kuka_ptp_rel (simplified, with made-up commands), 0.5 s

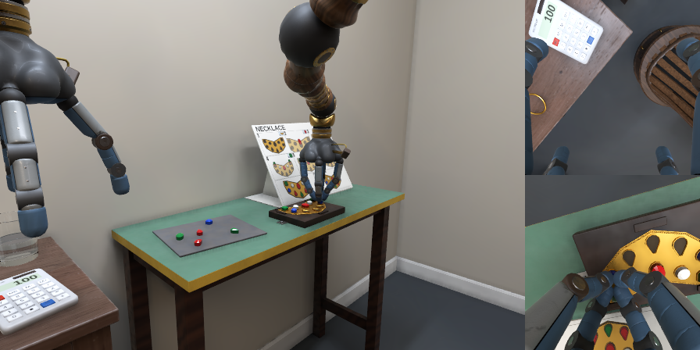R joints -8 52 85 63 -54 -77 -93, 684 -552 54, 0 0 -100, 82 58 0, 5, tips 0 -11 181, 14 1 181, 1 14 181, -13 1 182. L joints 72 50 -105 129 50 -105 148, 471 219 222, 0 0 -100, 0 -100 0, 195, tips 0 110 179, 110 0 179, 0 -110 179, -110 0 179. Torso joints 526. Camera -4 240 323, 76 -62 -20, -63 -78 0

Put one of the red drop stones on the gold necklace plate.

R: PTP_REL {A1 -10.24, A2 0.42, A3 2.96, A4 6.05, A5 -0.18, A6 -1.42, A7 4.55}
R: GRIP(22.3)
R: SET_thumb({thumb_x 0.0, thumb_y -11.3, thumb_z -0.6})
R: SET_index({index_x 8.9, index_y -1.0, index_z -1.6})
R: SET_middle({middle_x -1.0, middle_y 6.6, middle_z -1.9})
R: SET_ring({ring_x -10.3, ring_y -1.0, ring_z -1.6})
L: PTP_REL {A1 -0.03, A2 -0.01, A3 -0.01, A4 0.05, A5 -0.03, A6 -0.04, A7 0.07}
